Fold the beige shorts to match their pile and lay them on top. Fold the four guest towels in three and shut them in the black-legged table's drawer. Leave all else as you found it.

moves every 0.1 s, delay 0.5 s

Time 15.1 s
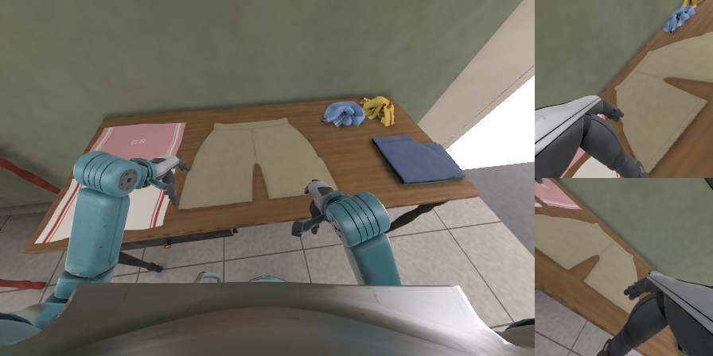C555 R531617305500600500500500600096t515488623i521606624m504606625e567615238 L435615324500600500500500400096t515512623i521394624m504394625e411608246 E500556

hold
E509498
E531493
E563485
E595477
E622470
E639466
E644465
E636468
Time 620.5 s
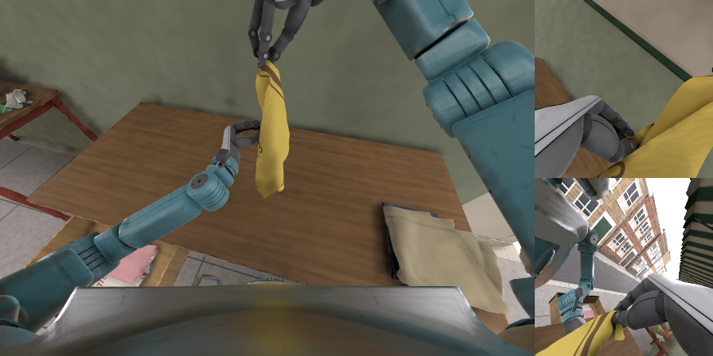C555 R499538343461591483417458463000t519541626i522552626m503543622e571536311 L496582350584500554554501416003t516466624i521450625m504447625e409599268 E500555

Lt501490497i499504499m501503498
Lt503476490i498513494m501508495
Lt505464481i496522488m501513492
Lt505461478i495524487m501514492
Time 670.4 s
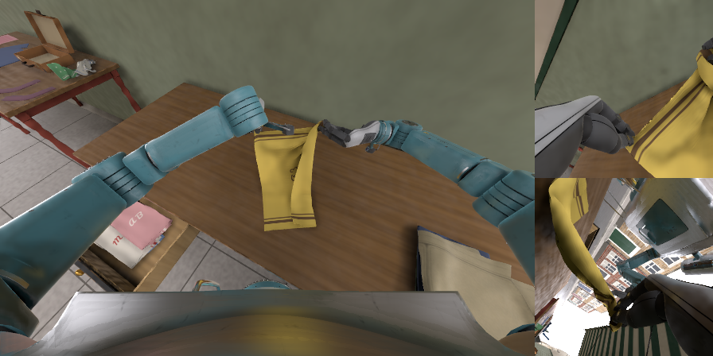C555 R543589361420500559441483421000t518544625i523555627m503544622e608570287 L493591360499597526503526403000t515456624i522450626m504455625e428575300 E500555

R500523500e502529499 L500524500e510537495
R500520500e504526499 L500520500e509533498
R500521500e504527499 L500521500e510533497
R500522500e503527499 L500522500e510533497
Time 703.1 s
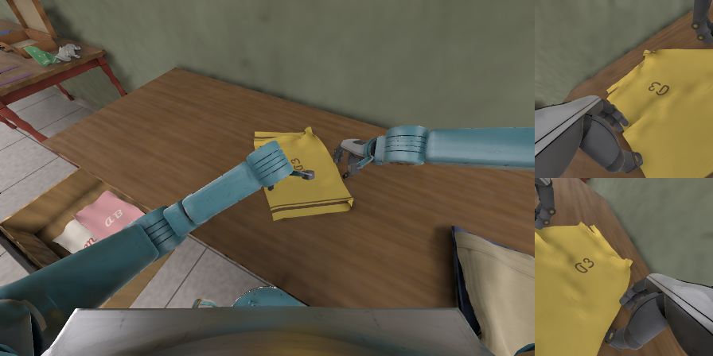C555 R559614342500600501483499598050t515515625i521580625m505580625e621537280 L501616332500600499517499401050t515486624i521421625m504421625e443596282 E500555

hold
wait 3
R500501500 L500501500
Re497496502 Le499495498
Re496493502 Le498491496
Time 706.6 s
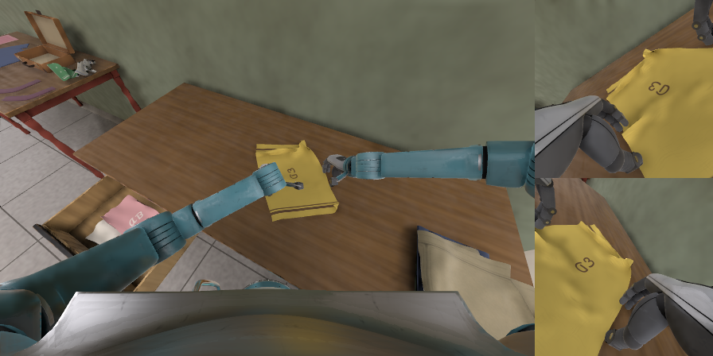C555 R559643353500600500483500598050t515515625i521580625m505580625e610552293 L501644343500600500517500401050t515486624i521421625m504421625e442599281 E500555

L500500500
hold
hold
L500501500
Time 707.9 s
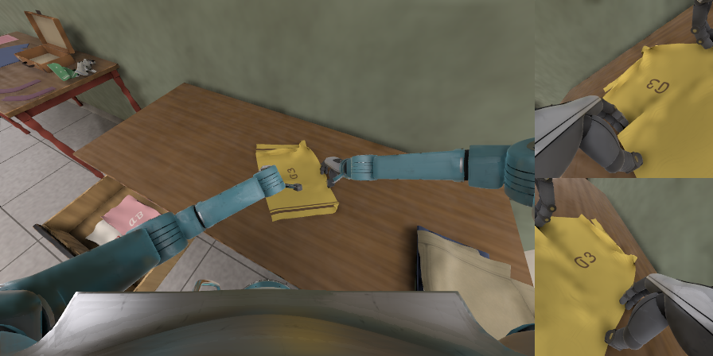C555 R559648355500600500483500598050t515515625i521580625m505579625e607555294 L501648345500600501517501401050t515486624i521421625m504421625e443599280 E500555

hold
Lt502499501i500499501
R500504499 Lm500498501
hold
Li500499500
Rt501501501m500501501
hold
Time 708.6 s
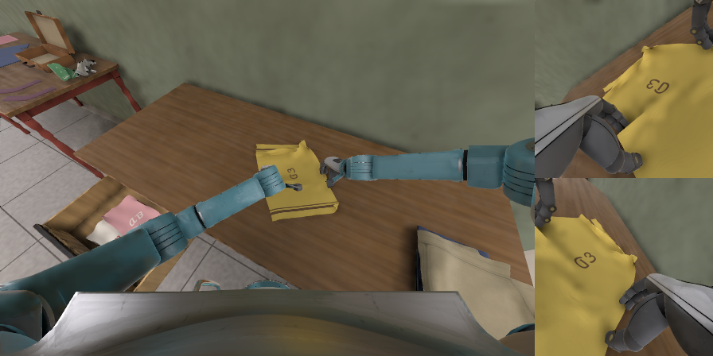C555 R559648355500600500483500598050t515514624i521579625m504579625e607556294 L501648345500600500517500401050t514486624i521421625m504421625e443599281 E500555

hold
Rt501504500i500496500m500496500 Lt502496500i500504500m500504501
Rt500505500i500495500m500495500 Lt501495500i500505500m500505500
Rm500495500 L499504499i500506500m500505500
Rt500505500i500495500m500495500 Lt500495500i500506500m500506500
Ri500495500m500495500 L499505500t500495500i500506500m500505500
Rt501505500i500495500m500495500 Lt500494500i500507500m500505500
Rt501505500i500495500m500495500 Li500507500m500505500
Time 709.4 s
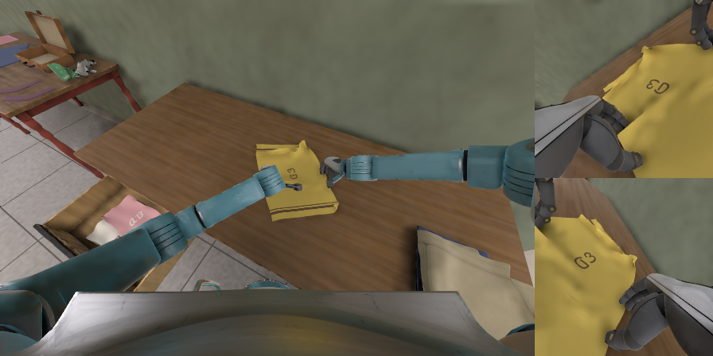C555 R558648355500600500483500598048t515515624i521578625m504578625e607556294 L501648345500600501517500401048t515485625i521422626m504422626e443599281 E500555

Rt501505500i500495500m500495500 Lt501493500i500507500m500505500
Rt500505500i500495500m500495500 L499504500t501493500i500507500m500505500
Rt500506500i500495500m500495500 Lt501493499i500507499m500505500
Rt500506500i500495500m500495500 L499505500t500492499i500508499m500505500
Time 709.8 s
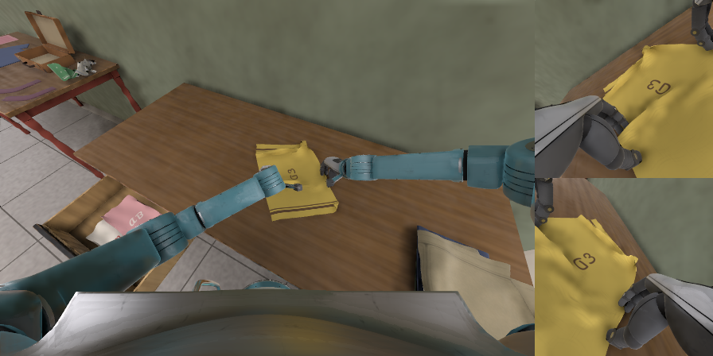C555 R558648355500600500483500598039t515518624i521572625m504572625e607556294 L501648345500600500517500401038t514482625i521429626m504428625e443599281 E500555

Rt500506500i500495500m500495500 Lt500493500i500507500m500505500
Rt500507500i500495500m500495500 Li500505500m500505500
Rt500507500i500495500m500495500 Lt500494500i500506500m500505500
Rt500507500i500494500m500495500 Lt500492499i500507499m500505500
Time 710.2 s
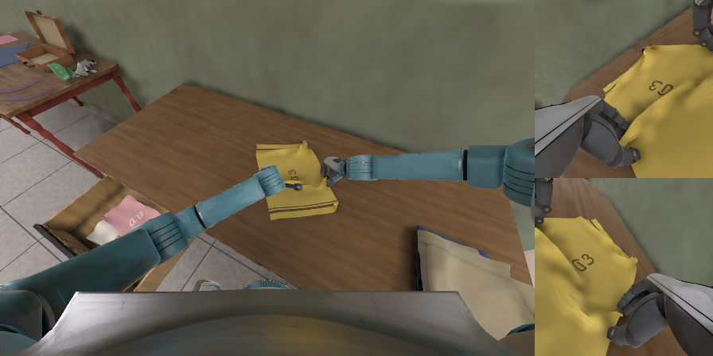C555 R558648355500600500483500598030t515521625i521567625m504566625e607555294 L501648345500600500517500401026t515477625i521437626m504434625e443599281 E500555

Rt501508500i500494500m500495500 Lt501492499i500507499m500505500
R501504500t501508500i500494500m500494500 Lt501497500i500507499m500505500
Rt501508499i500494500m500494500 Lt501497499m500506499
Rt500508499i500494499m500494499 Lm500506499
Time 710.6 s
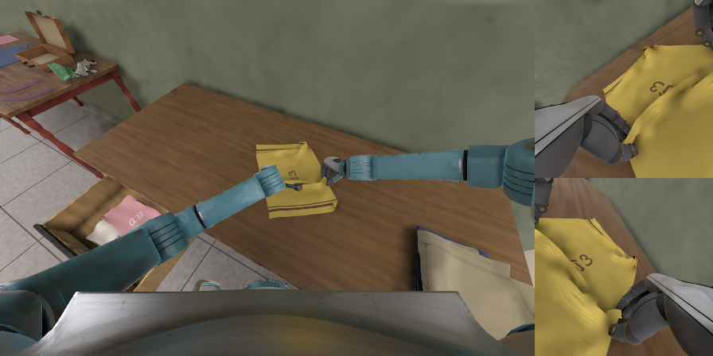C555 R558648355500600500483500598019t515526625i521561626m504560625e607555294 L501648345500600500517500401014t515472625i521444626m504441625e443599281 E500555

Rt500508499i500493498m500494499 Lm500506499
Rt500506499 L498504500m500505500
Rt501513496i499491497m501496498 Lt501486496i499506497m500503498
Rt503527488i497482492m501492495 L499505499t502471490i498515493m501507496
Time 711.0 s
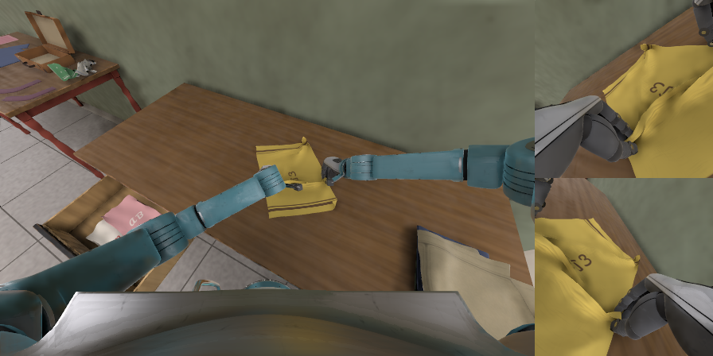C555 R558648355500600500483500598006t515533625i521555626m504553626e607555294 L501648345500600500517500401008t515470625i521450626m504445626e443599281 E500555

Rt505539479i496474486m501488492 Lt504460481i497522487m501510493
Rt506538479i496474486 Lt504459480i497522487m501510494
L499505500
R502504500i496474486m500492496
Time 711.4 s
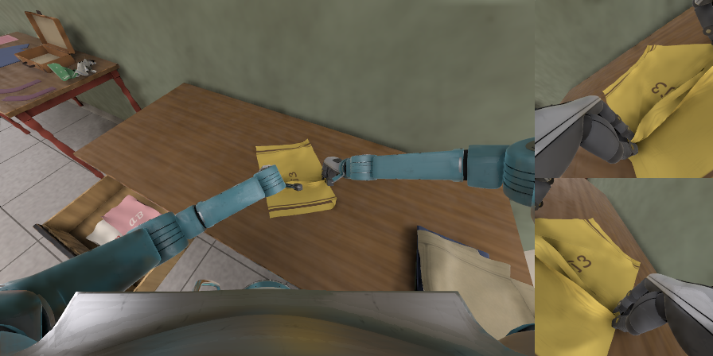C555 R558648355500600500483500598000t515537625i522551626m504548625e607555294 L501648345500600500517500401003t516470625i521454624m504451626e443599281 E500555

L498505500t505461481m501507497
R502505500 Lt505461480
hold
hold
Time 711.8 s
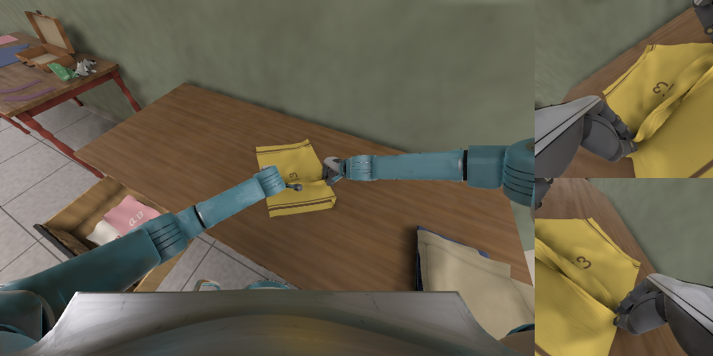C555 R558648355500600500482500598000t514540624i522550625m505544622e607556294 L501648345500600500517500401000t516466624i521454624m504456622e443599280 E500555

hold
R501501499500501499500 L499501499
R501496499 L499497499500499501500
R501489500 L499490500m499508495
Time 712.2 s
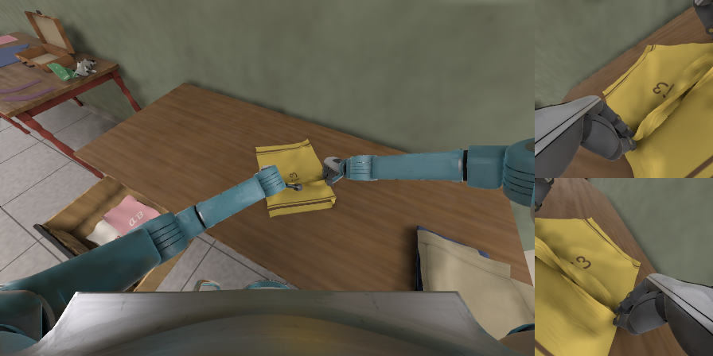C555 R558648355500600500482500598000t515540624i522549625m505543623e607556294 L501648345500600501517501401000t516464624i521452625m506455623e443599281 E500555

R501481501 L500482500
R501476501 L500476500
R500474500e506479498 L500473501
R500473500 L499473501
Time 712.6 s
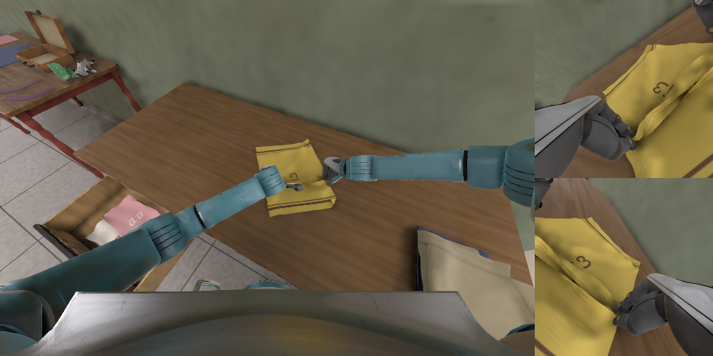C555 R558648355500600500483500599000t514540624i522550625m505543623e607555293 L501648345500600500517501401000t516464624i521452625m506455623e443599280 E500555

R500476500 L500476500
R500486499 L500486500
R500495500
hold
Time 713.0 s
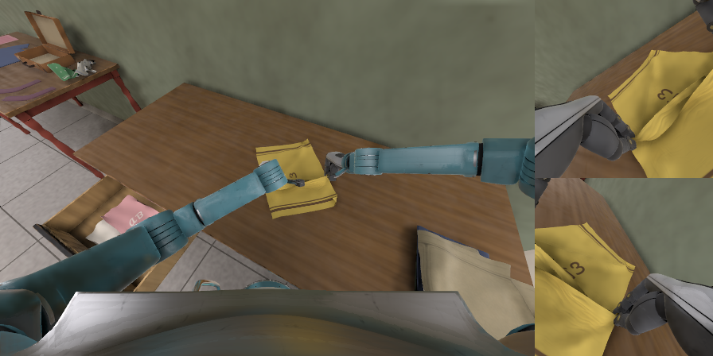C555 R559639355501600501483500599000t514541624i522550625m505542623e610549293 L501639345499600501518501402000t516464624i521452625m505456622e443598282 E500555

hold
hold
hold
R500489500501501500500 L500489500500501500500
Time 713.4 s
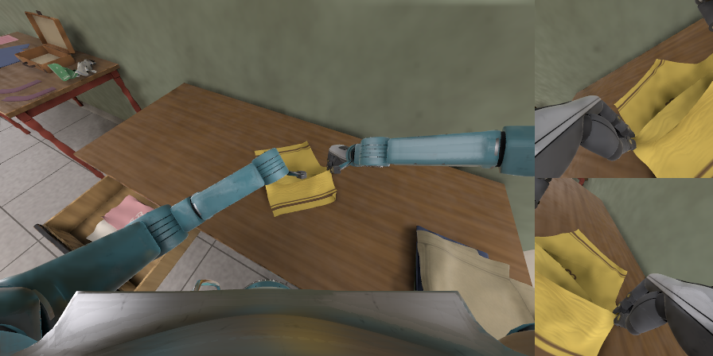C555 R559632355501600500483500599000t514541624i522550625m505542623e611545292 L501632345499600501517501402000t516464624i521452625m505456622e443597284 E500555

R500477500502501501500 L500477499501502500500
R500465500503501501500 L499464499503502500500e496491510
R499458499504502500500 L499458499504502500500e496488512
R497452499504502500500 L497452500504502500500e497486514
R494450498505502501500 L494450501505502500500
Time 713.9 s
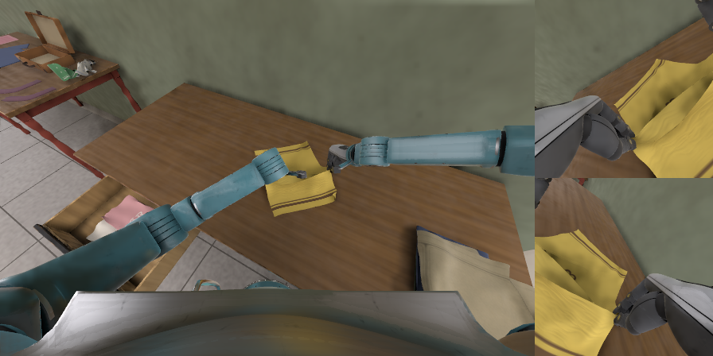C555 R559631355501600501484499599000t514541624i522550625m505542623e612545292 L501631345499600501517501401000t516464624i521452625m505456622e443597284 E500555

R492450498506503501500e506479492 L491450501505502501500
R488451498506503500500e500479497 L488451501506503501500i496526485
R483454498506503500500e497481501 L483454503507503501500
R478458497507503501500e493484505 L478458504507503501500e475477516
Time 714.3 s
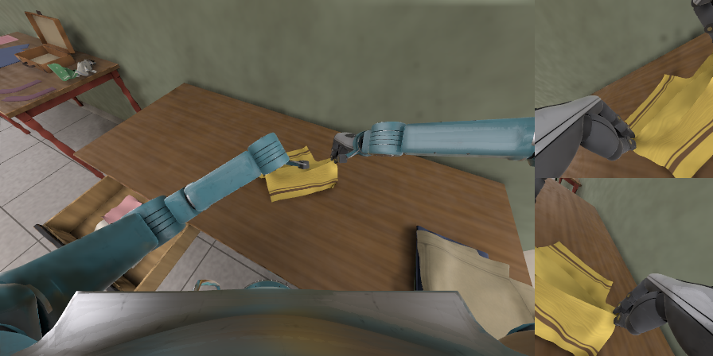C555 R558614355500600506486494599000t514541624i522550625m505542623e616537288 L500614345500600506514506401000t516464624i521452625m505456622e441592288 E500555

R474465496507504501500 L472465504507503501500e463471517
R470468497507504500500 L469468506507503501500e461474510
R468475496507503500500 L467475505507503500500e464486500
R468480496507503501500 L467480505507503500500
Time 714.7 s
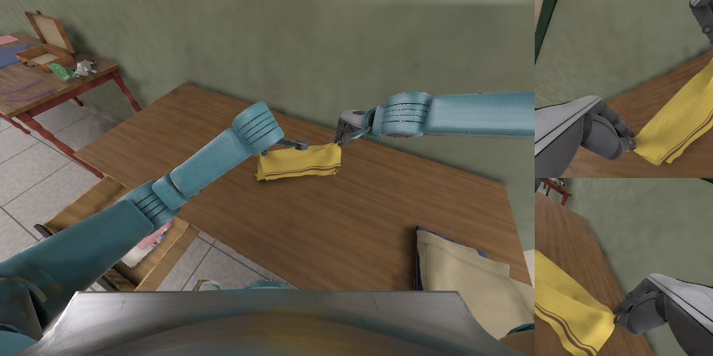C555 R553593354499599516490484598000t514541624i522549625m505542623e617529286 L495593346499599516510516402000t516463624i521452625m505456622e438586294 E500555

R471486497506503501500 L469486505506503501500
R474491497505502500500 L473491505504502501500
R481496498504501500500 L480495504503502500500
R487499498503501500500 L486498503503501500500
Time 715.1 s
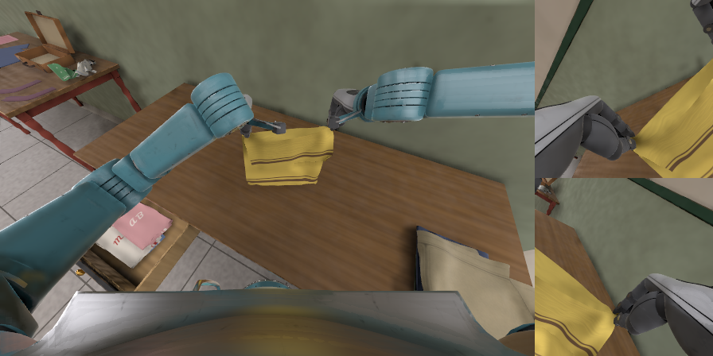C555 R541580353499597526495474597000t514541624i522549625m505542623e610523291 L483580348499597526505526404000t516463624i521452625m505456622e423576298 E500555

R493500499 L493500501
hold
hold
hold
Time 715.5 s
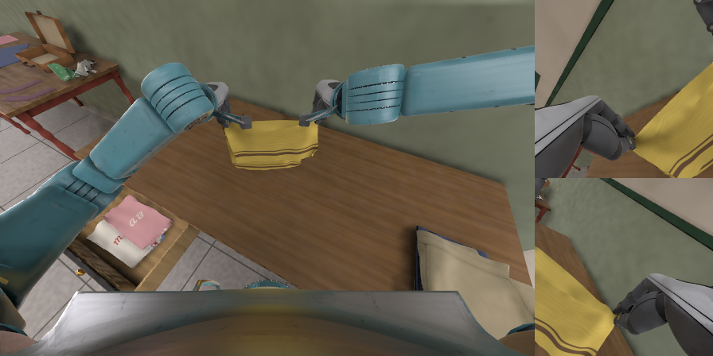C555 R531575352500594533498467594000t514541624i522549625m505542623e602522297 L471575350500595533502533405000t516463624i521452625m505456622e412575294 E500555

hold
hold
hold
hold
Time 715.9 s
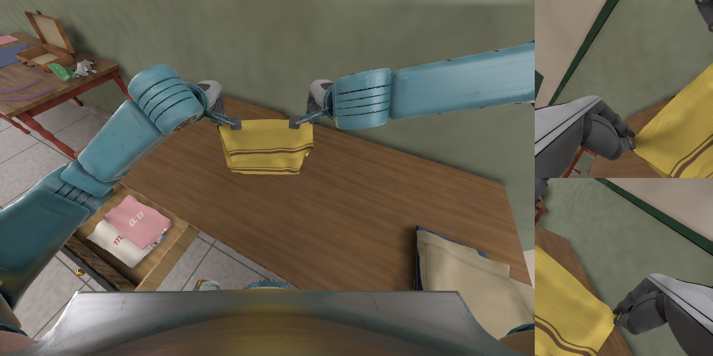C555 R529575352500594534499466594000t514541624i522549625m505542623e600522298 L469575351499594534501534406000t516463624i521452625m505456622e410576293 E500555

hold
hold
hold
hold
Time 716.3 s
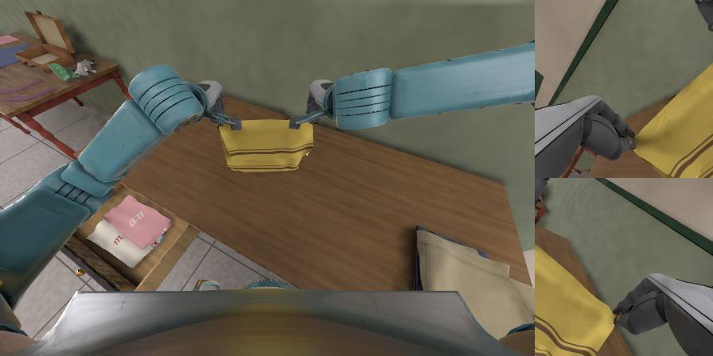C555 R529575352500594534499466594000t514541624i522549625m505542623e600522298 L469575351499594534501534406000t516463624i521452625m505456622e410576293 E500555

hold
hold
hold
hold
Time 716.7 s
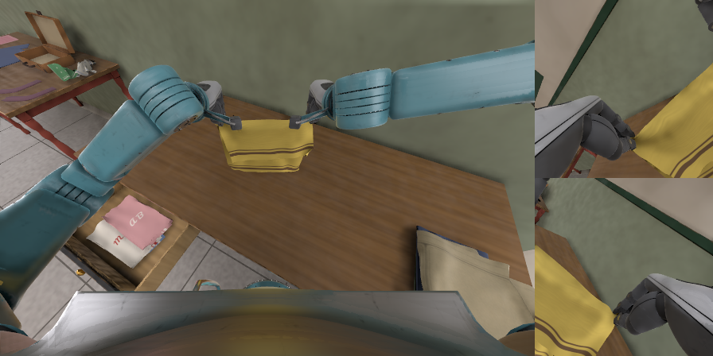C555 R529575352500594534499466594000t514541624i522549625m505542623e600522298 L470575351499594534501534406000t516463624i521452625m505456622e410576293 E500555

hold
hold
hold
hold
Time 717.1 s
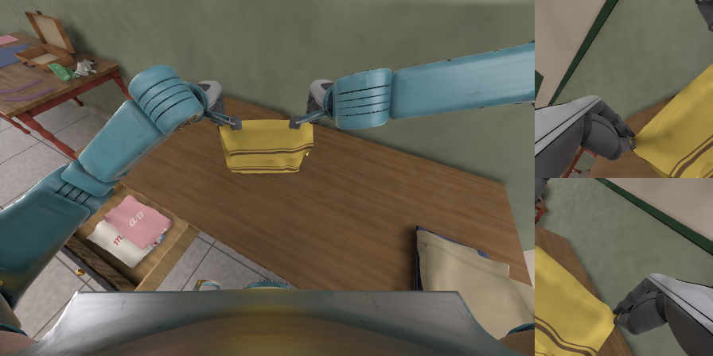C555 R529575352500594534499466594000t514541624i522549625m505542623e600522298 L470575351499594534501534406000t516463624i521452625m505456622e410576293 E500555

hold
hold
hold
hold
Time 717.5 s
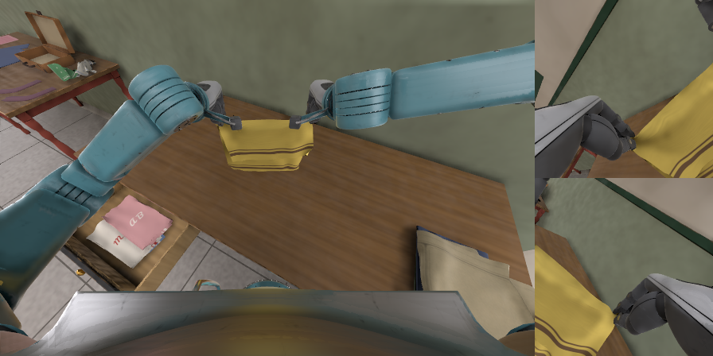C555 R529575352500594534499466594000t514541624i522549625m505542623e600522298 L470575351499594534501534406000t516463624i521452625m505456622e410576293 E500555

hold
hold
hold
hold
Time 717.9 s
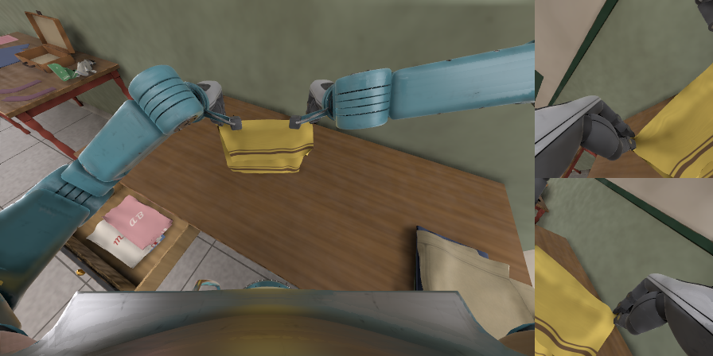C555 R529575352500594534499466594000t514541624i522549625m505542623e600522298 L470575351499594534501534406000t516463624i521452625m505456622e410576293 E500555

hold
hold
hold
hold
